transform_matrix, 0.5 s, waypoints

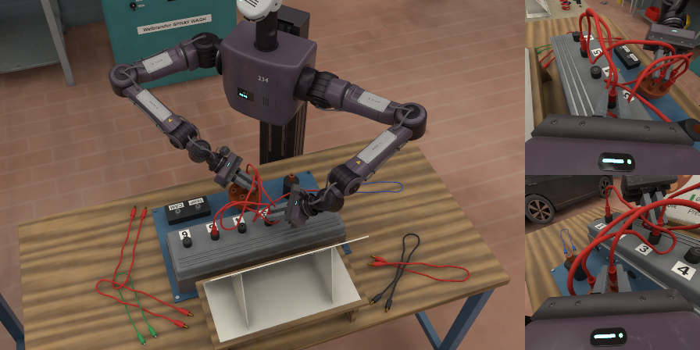R 371 118 140, -9 89 -44, 100 10 0, 14. L 467 237 169, 22 -79 -57, -96 -27 1, 14. Base. Camera 1429 689 1590, -58 -29 -76, -46 89 1
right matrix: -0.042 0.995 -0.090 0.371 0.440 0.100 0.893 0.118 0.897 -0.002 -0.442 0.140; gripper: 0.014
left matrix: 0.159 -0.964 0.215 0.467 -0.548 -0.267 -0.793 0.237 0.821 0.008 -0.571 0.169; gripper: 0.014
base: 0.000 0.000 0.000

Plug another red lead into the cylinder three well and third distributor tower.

right matrix: -0.037 0.996 -0.083 0.371 0.441 0.091 0.893 0.117 0.897 -0.003 -0.443 0.121; gripper: 0.000
left matrix: 0.151 -0.963 0.222 0.463 -0.553 -0.268 -0.789 0.245 0.819 -0.004 -0.574 0.178; gripper: 0.029
